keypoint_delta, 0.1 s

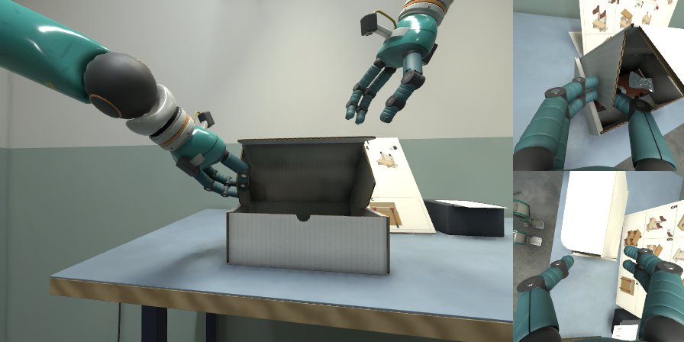R 197 -103 354, -38 90 21, -7 -26 96, 73, tips 0 -45 146, 12 44 147, -12 44 147. L -34 25 396, 52 54 66, 84 -21 -50, 0, tips 0 8 146, 12 -8 146, -12 -8 146. Base. Camera 152, 0 -1 100, 100 0 0

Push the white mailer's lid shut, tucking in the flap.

R470500519462479478498508491t500500500i500501500m500500500 L501502502500502497500502498t500482490i500509498m500512495 B500500500
